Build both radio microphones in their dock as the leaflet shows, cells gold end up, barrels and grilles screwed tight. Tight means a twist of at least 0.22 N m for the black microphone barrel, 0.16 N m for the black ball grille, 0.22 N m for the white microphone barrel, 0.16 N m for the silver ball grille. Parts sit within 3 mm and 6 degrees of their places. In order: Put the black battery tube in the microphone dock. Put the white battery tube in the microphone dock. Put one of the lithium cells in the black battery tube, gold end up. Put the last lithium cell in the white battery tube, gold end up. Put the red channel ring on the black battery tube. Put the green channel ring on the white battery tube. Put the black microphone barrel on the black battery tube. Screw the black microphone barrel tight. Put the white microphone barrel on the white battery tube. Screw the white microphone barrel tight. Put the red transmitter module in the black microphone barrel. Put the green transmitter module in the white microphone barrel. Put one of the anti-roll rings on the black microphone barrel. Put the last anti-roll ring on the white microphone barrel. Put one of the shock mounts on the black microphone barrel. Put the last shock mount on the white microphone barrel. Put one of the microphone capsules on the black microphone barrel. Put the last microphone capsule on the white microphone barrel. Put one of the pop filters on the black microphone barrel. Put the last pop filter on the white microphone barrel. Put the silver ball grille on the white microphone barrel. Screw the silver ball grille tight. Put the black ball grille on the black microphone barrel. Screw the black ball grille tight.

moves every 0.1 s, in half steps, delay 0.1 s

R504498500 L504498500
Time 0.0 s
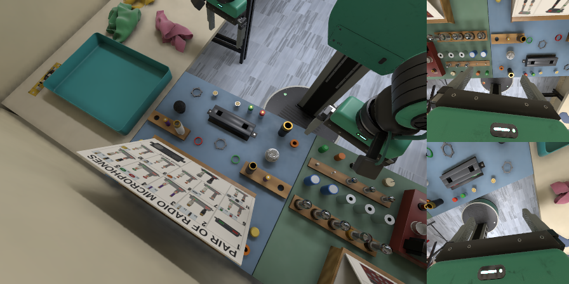C571 R506626381501600500427500569110e502584474 L562610279500600500427500569110e652567259

hold
B500499500
R506498500 L504498500 B501498501
R506498500 L506498500 B501498501
R509498499 L507498499 B501497501
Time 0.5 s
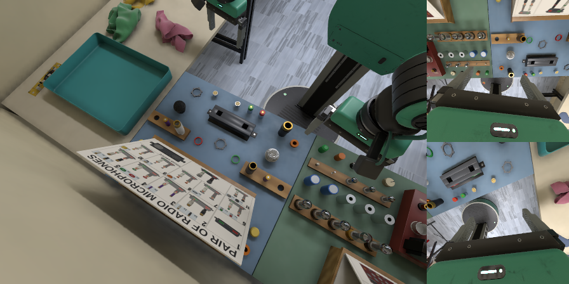C571 R506626381501600500427500568110e501584473 L562610279501600500427500569110e652567259

R512496498 L510498498 B501496501
R513496501 L509498499 B502495502
R513498501500502500500 L509500499500502500500 B502495502
R513498499 L510500496 B502494502
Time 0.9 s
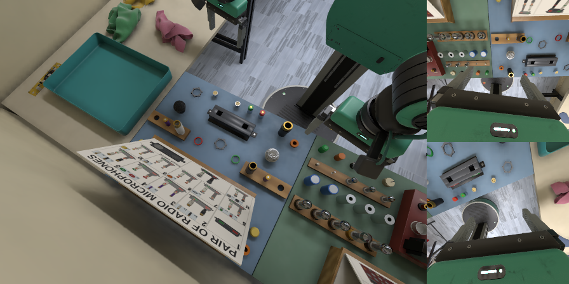C571 R507626382501600500427500568110e499584473 L562610279500600500427500569110e652568259

R514498497 L512498497 B503493503
R518498499 L514498497 B503492503
R518498499500502500500 L514498497500502500500 B503491503
R520498500 L516498498 B503491503
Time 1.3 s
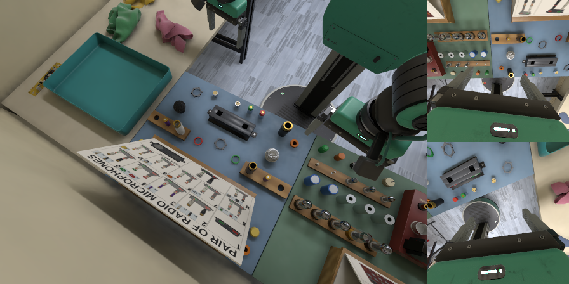C571 R506626381501600500427500568110e495584473 L562610279501600500427500569110e652568260

R520498500 L516498498 B503490504
R522498499500502500500 L517500496500502500500 B504490504
R524498499 L518498494 B504489504
R525498497500502500500 L518498494500502500500 B504489504
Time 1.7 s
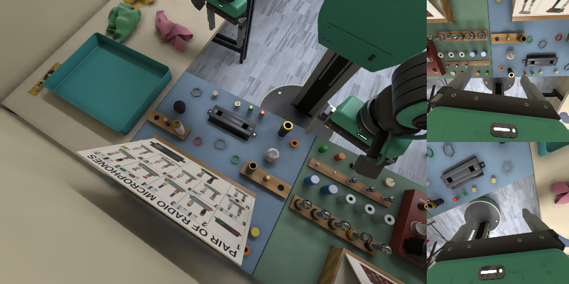C571 R507626381501600500427500568110e490583472 L562610279501600500427500569110e652568261

R525498497 L519498495 B504488504
R526498500500502500500 L519498495500502500500 B505487504
R527498498 L519498495 B505487505
R525498497500502500500 L519500497500502500500 B505486505
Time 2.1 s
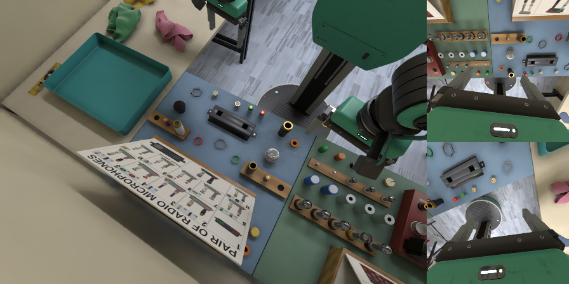C571 R507626382501600500427500568110e483582471 L562610279501600500427500569110e652569262

R528498496500502500500 L522498494 B505486505
R530498500500502500500 L522498494500502500500 B505486505
R530498500500502500500e500484489 L521498496500504500500 B505485506
R531498498500502500500 L522498494 B506484506
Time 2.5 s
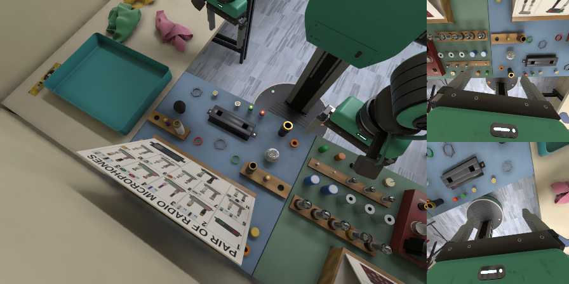C571 R507626382500600500427500568110e476580469 L562610279501600500428500569110e652570264

R529498497500502500500 L522498494500502500500 B506484506
R529498497500504500500 L522500494500502500500 B506485505
R531498498 L524500495500502500500 B506484506
R533496499 L525498493500502500500e520498500 B506484506
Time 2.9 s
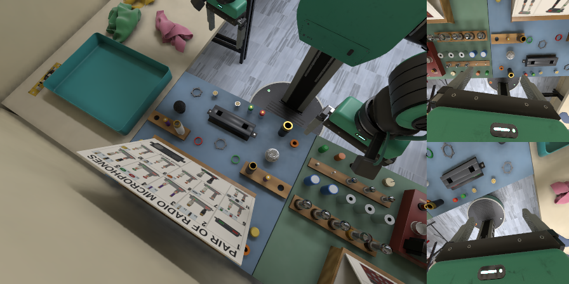C571 R506626381500600500427500569110e468577466 L561610279501600500427500569110e652571266

R533498499498502499500 L524498495500502500500 B505484506
R533498499 L524498495500502500500 B506484506
R533498499500502500500 L524498495500504500500 B506483506
R532498496500502500500 L523498492 B506483506
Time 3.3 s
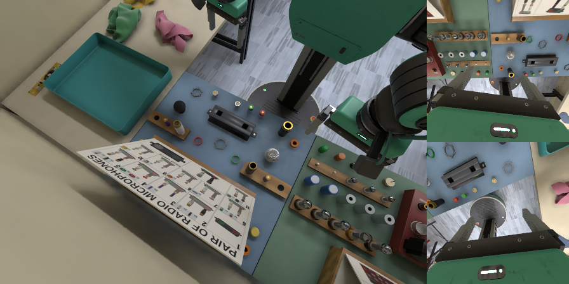C571 R507626381500600500427500568110e460574462 L561610279500600500428500569110e653571269

R531500498500504500500 L522500494500502500500 B506483506
R533498499 L526498496500502500500 B506484506
R533498499500502500500e505478478 L524498495500502500500 B506484506
R533498499500502500500 L525498493500502500500 B506484506
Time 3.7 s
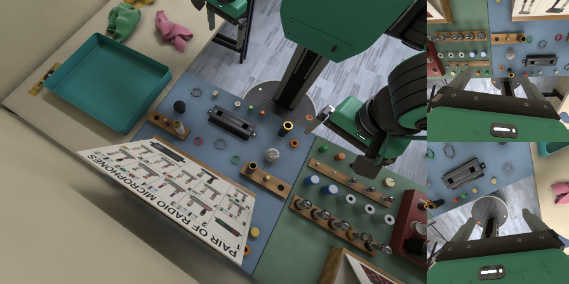C571 R506626381500600500427500569110e453571457 L561610279500600500427500569110e653572272

R531498498500502500500 L524498495500502500500 B506483506
R529498499 L521498496500502500500 B506484506
R530498500500502500500 L521498496500502500500 B506484506
R531498498 L522500494500504500500 B505485505
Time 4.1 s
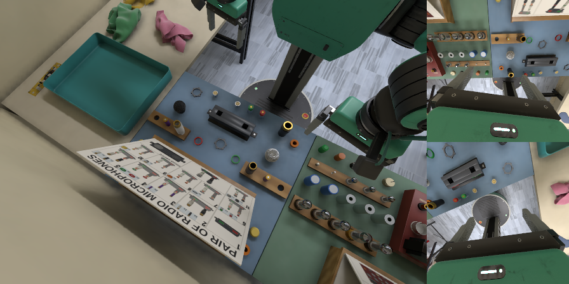C571 R506626381500600500427500568110e446567451 L561610279500600500427500569110e653573275

R531498498500502500500 L522500494 B505485505
R530498500498504499500 L521498496500502500500 B505485505
R529498499 L521498496 B505485506
R526500500 L519498497500502500500e516500503 B505486506
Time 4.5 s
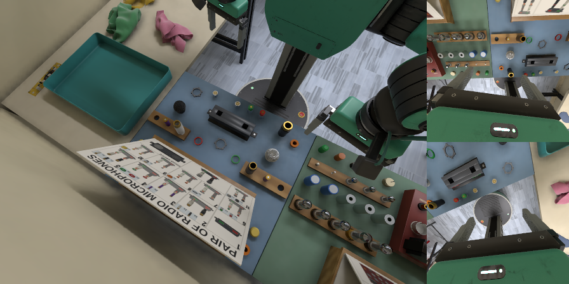C571 R506626381500600500427500569110e440564446 L561610279500600501427500569110e652575279

R526500500500502500500 L519498497e514498504 B505486505
R526498500e509480478 L519498495500502500500 B505487504
R524498499500502500500e509482478 L519498497 B505487505
R524498499e509486478 L519498497500502500500 B505488505
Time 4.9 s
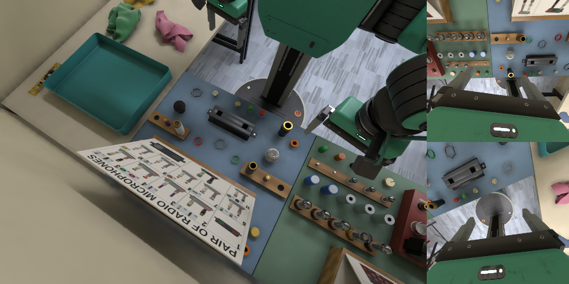C571 R506626381500600500427500569110e435559441 L561610279500600501427500569110e652575282

R522500499501502498500e509488480 L517500496 B504488504
R522498500e508488482 L514498497500502500500 B504489504
R521498502 L513498499 B504489504
R519500501500502500500 L513498499 B504490503
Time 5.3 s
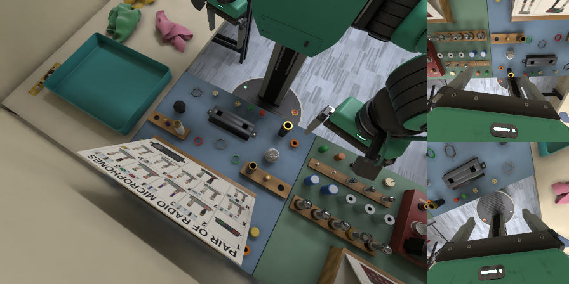C571 R506626382501600500427500569110e432556436 L561610279500600501427500569110e652576285

R518500499 L512498497500502500500 B503491503
R515498500 L512498498 B503492503
R515498500 L513498499 B503492503
R514498502 L511498500 B502493503
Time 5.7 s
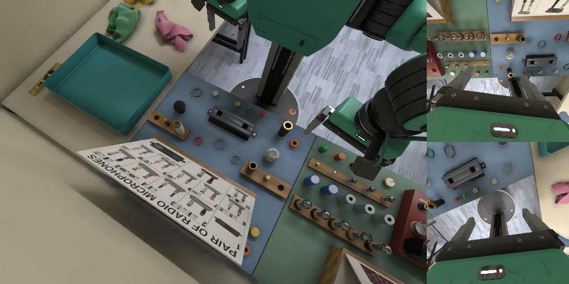C571 R506626381500600500427500568110e430555432 L561610279500600501427500569110e651576287

R513498501500502500500 L509498499498502499500 B502494503
R513498501 L508498501 B502494502
R511498500 L506498500 B502495502
R506500500 L504498500 B501496501
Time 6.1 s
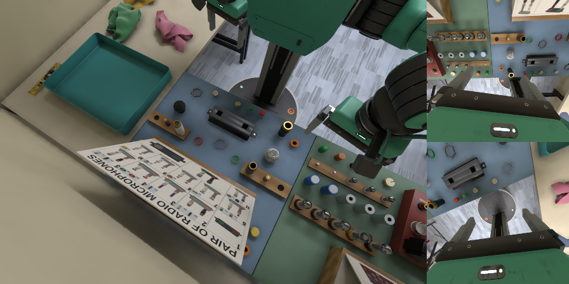C571 R506626381500600501427500569110e429553429 L561610279501600500428500569110e651577288

R506500502 L504498500 B501497501
R506498502 L506498500 B501497501
R506498502
hold
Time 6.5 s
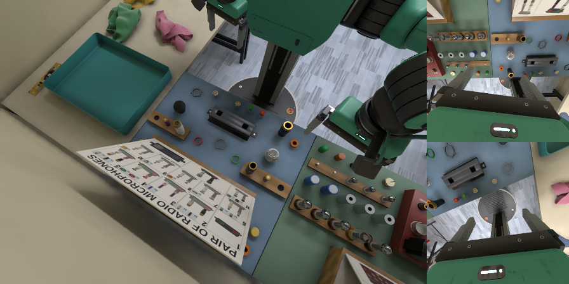C571 R506626381500600501427500568110e428552428 L561610279501600500427500569110e651577289

hold
hold
R491506490500498500460 L490512502500498500460
R478514475500498500460 L479528504500496500460
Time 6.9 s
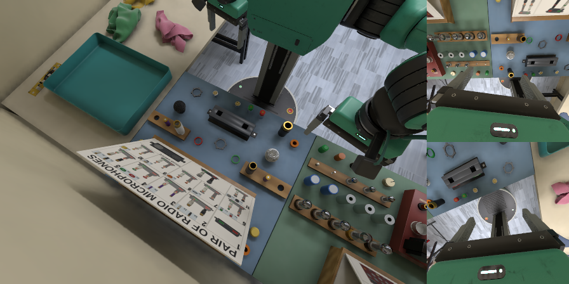C571 R505627380500600501426500568094e428553428 L560612279501600500427500568096e650577289

R463524458500496500460 L463550506500494500460
R452530445500496500467e484532487 L451566508500494500465
R444536433499494502500e485534483 L443578506500492500500
R440540427499492502500e485538479 L440586509499490502500
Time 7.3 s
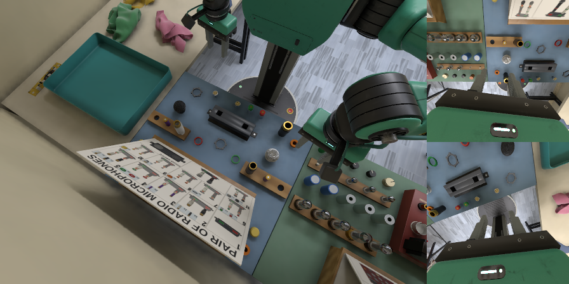C571 R496633369501600501425500566050e424560425 L551624280501600500424500565050e643581285

R437542423499492502500e487540475 L438590509499490502500
R436542421497494501500e489538474 L438590509499490502500
R435542423497494501500e493536471 L438590509499490502500
R437542423497492501500e496532468 L440588507497490501500
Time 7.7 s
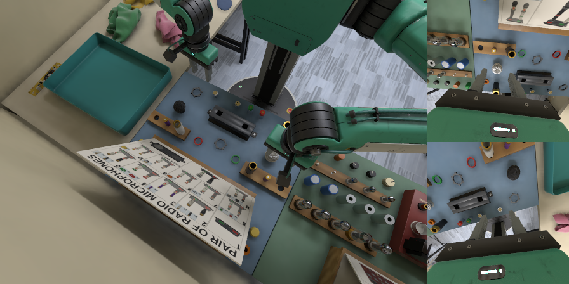C571 R483642351501600501421500562050e422568419 L537644281500600500419500559050e630587281

R438542422499492502500 L451576508497492501500
R438542422499492502500 L463562506500494500500
R439542422497492501500 L477544503500496500500
R440544425497494501500e504532458 L488528502499496502500
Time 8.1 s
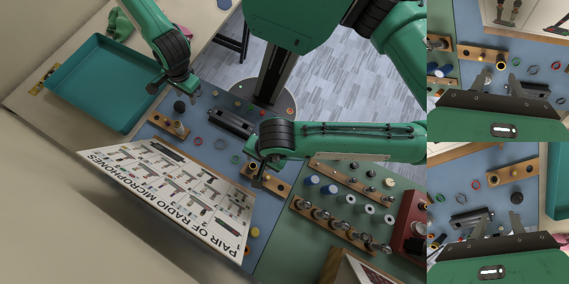C571 R469652334501600501418500557050e422576412 L528659282501600500416501555050e621593279

R451540440499494502500 L495514502
R465532455 L499506502
R479524472497496501500 L501502503
R490516487
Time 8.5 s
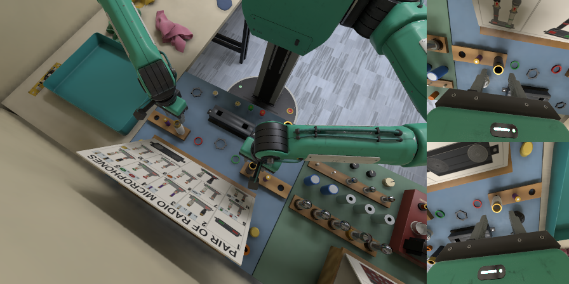C571 R461660323500600501416500554050e423581406 L527661282500600500416500554050e620594279

R497508497
hold
hold
R502498501
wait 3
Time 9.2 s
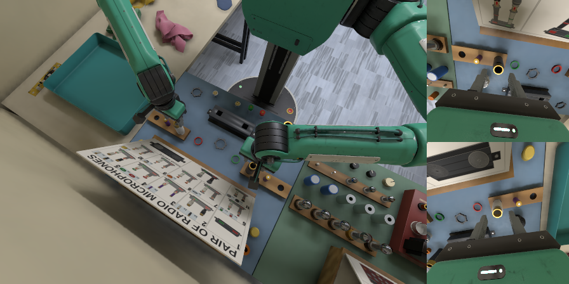C571 R460661323500600500416500554050e423581405 L528661282500600500416500554050e620594279

hold
R503498503 L501496503
hold
R501496503
hold
L501498503
